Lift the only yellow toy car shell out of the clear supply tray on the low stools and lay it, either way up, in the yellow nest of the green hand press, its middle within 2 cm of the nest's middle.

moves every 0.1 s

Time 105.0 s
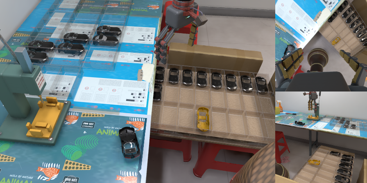C546 R535634421501600499578500562132e572496351

R501498499500500500460
R502501500500501500460
R504505501500502500460
R508513502500503500500
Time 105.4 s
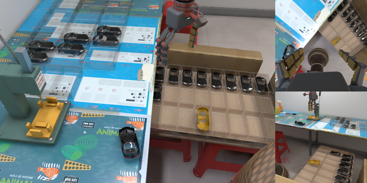C546 R536636421501600499579500561124e572497351

R511520504499505500460
R516530506499507500460
R520539508499509500460
R524545508499510500460
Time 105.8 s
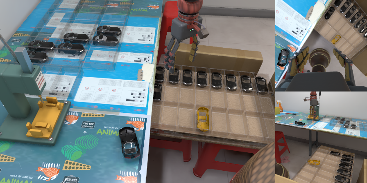C546 R542650424501600497585501552088e572503359

R525548509499511500460
R526548509499511499460
R526549509499511499460
R525548509499511500460
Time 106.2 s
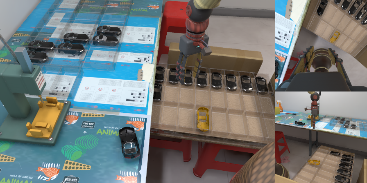C546 R552670428501600494592501538052e573515371

R525549509499511500460
R525548510499511499465
R524549509499511499500
R524549509500511499500
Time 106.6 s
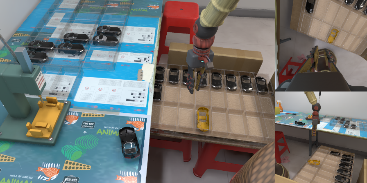C546 R562691432501600491597501523016e576531383

R525549509500511500500
R525548509500510500500
R525548509499510499500
R524548509499510499500
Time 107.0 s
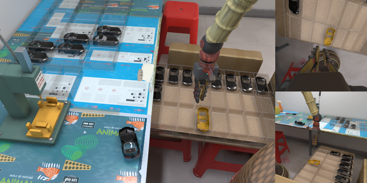C546 R572711437500599489600501509012e582548392

R523548509500510499500
R523547509500510500500
R523546509500510500500
R521540508500508500500
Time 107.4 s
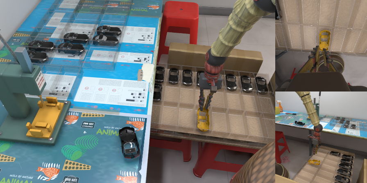C546 R582731441498599487600501495012e588568399

R516532506500507499500
R511522505501505499500
R507515503501503499500
R504508501501502500500
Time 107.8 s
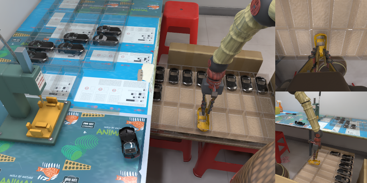C546 R586741442499599487599500488012e592579401

R502502500
hold
hold
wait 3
R500497499
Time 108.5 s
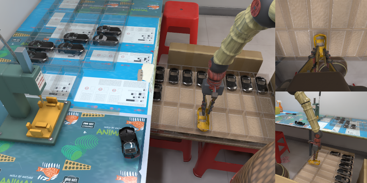C546 R586741443498599488599500488012e592580401

R500496498
hold
hold
hold
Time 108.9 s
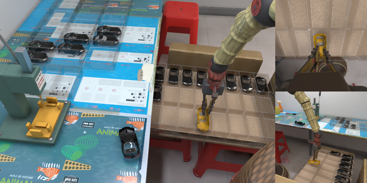C546 R586741442498599488599500488012e592579401

R499502499
R498507498500501500500
R497513495500503500500
R497516494500503500500
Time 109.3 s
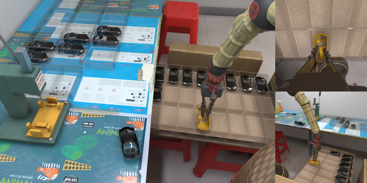C546 R585745441498599487599500485012e592582401

R497516495500503500500
R497514497
R493509499
R489505500
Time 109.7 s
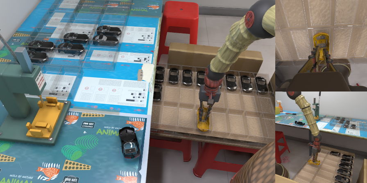C546 R584750440498599487599500483012e591588401

R487500501
R490497500
R499494499
R509491499
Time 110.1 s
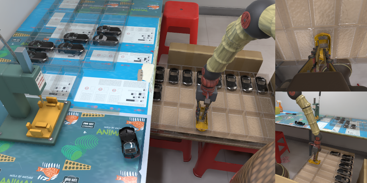C546 R581750441498599487599500483012e588589400

R518490498
R522490499
R519494499
R514499499
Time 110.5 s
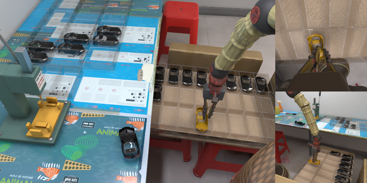C546 R589748441497599487599500483012e593585401

R507503499
R502506499
R500507500
R499507501501500500488
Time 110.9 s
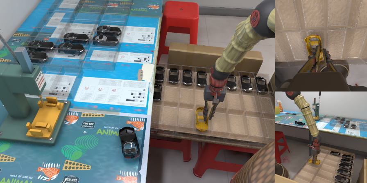C546 R590751441498599487599500483012e595588401

R499505501
R499504499
R501501499
R502499499
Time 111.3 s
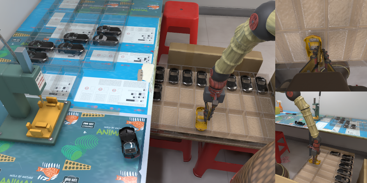C546 R590753441498599488599500483003e595591401

hold
hold
hold
R500494500
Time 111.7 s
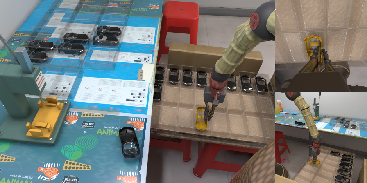C546 R590753441498599488599500483002e595591401

R500488500
R500478500
R500470499
R500465500
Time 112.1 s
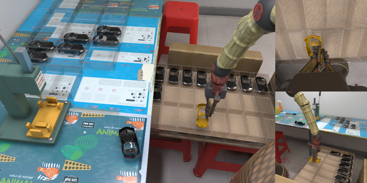C546 R590744442498599488599500483002e595583401

R500467500
R500474500
R500483500
R500492499
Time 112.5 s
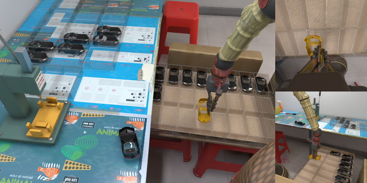C546 R590735442498599488599500483002e595574400

R500496499
hold
hold
R498494498
R495489498
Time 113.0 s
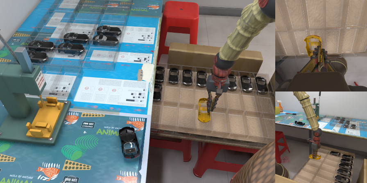C546 R590735442498599488599500483002e595573400

R489480497500501500500
R484472495499501501500
R479461493
R475454492499500502500
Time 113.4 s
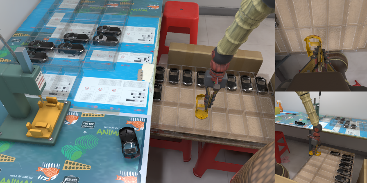C546 R585727441497599488598501483002e591564398

R472450492499501502500
R471449491499501502500
R471448491499501502500
R470448491499500503500
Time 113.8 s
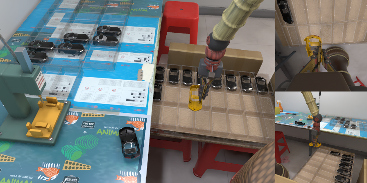C546 R573705437495599488598503481002e585546392

R468449491499500503500
R466451490498501503500
R463453489
R460456488499501503500
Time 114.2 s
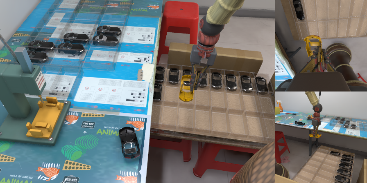C546 R559686433492599486598506480002e580531384

R456460487499501503500
R453464486499501504500
R450469486499501504500
R448474485498501504500
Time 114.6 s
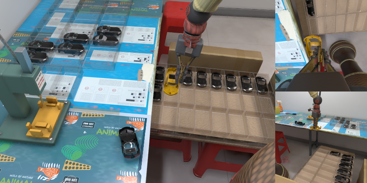C546 R541672428487598486597510479002e572521376

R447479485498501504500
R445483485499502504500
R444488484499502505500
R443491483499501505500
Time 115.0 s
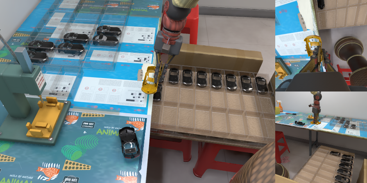C546 R519665422483597485596514477002e563519370

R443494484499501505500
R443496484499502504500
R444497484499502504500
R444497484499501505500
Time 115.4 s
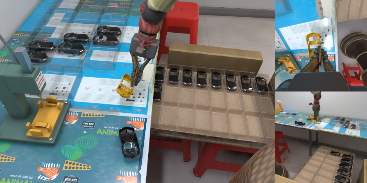C546 R496664416478596484595518475000e553521367

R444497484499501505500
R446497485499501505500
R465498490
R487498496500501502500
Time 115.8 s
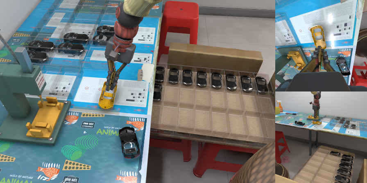C546 R475663410473595483594522474000e544524364

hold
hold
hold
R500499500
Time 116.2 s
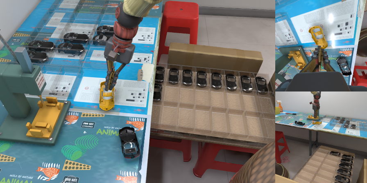C546 R475663410472595484594523473000e544524364

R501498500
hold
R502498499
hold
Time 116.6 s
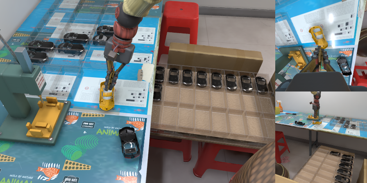C546 R475663410472595484594523473000e544524364

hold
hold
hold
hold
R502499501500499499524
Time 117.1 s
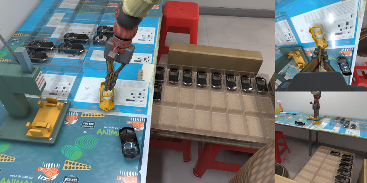C546 R475663410472595484594523473000e544524364

R502500502501497498500
R502503504502494496500
R503505506502491494500
R503507509503489491500
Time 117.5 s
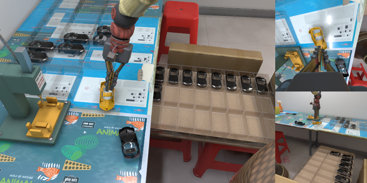C546 R475665412479596483596518481003e542527365

R504509510503487490500
R503510511504487490500
R504512510504487490500
R503514508503490493500
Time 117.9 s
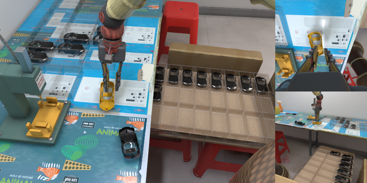C546 R476669416493599485600506497024e536534366

R502518506502493495500
R502518504
R501517502501499499476
R502513502
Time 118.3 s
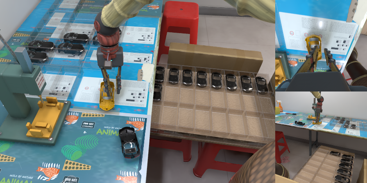C546 R477678418501599487600500505024e532541368

R501509501
R502504500
R501501499
hold
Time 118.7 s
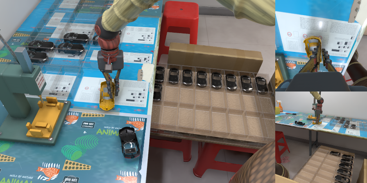C546 R477681419501599487600499505006e532543369

R501498500
hold
hold
hold
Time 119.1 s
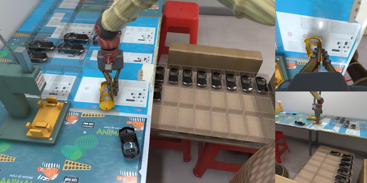C546 R477680419501599487600500505002e532543369

R502495500
R502490500
R501480499
R498471497500501502500
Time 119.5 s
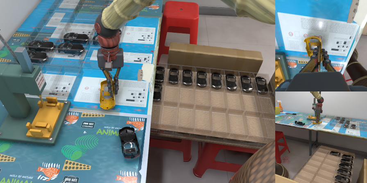C546 R477678419501599487600500505002e533541368

R491463492499505505500
R485463486497508507500
R478470481496511509500
R475479479495513511500
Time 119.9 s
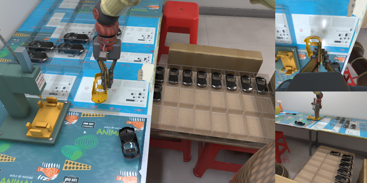C546 R471664414491599485600508495002e535531364

R474486478495513512500
R477489480495512512500
R481491483496510510500
R485492487497509508500
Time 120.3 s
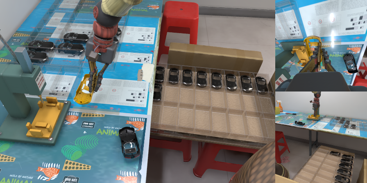C546 R461660405474595482595522478002e537526360

R490494491498506505500
R494496494499504504500
R498497497
hold
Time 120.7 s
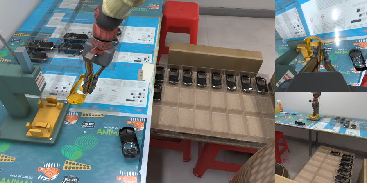C546 R457659403468593483592527471002e537525359

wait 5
R502498500
hold
hold
R497498500501501500500
R491499501503502499500
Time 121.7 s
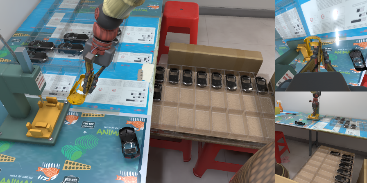C546 R457659403468593483592527471002e537525359

R481501503506503497500
R472503505508504496500
R466504506510506495500
R465503507511506495500
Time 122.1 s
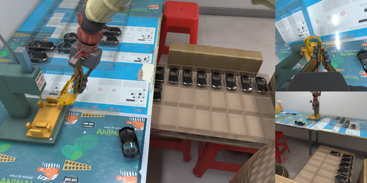C546 R448661404472596492592525469002e529529356

R465502504511505496500
R466502499510503499500
R473501488507498504500
R482500479502493508500
